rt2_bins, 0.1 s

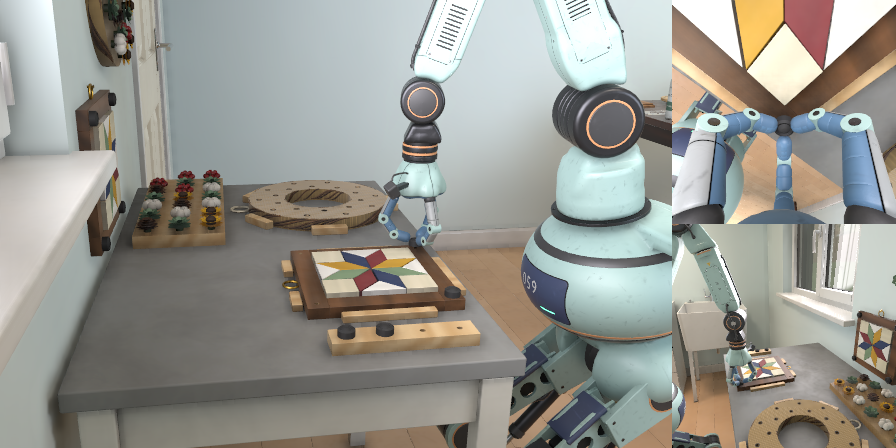R 252 -65 29, 0 0 -100, 16 -99 -1, 18, tips 0 -17 132, 15 9 131, -15 9 132. Base. Camera 698 997 443, -26 -91 -32, -96 27 1

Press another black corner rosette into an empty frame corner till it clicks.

0 128 128 127 128 128 128 248 128 128 128 128 128 128 128 128 128 128 128 128
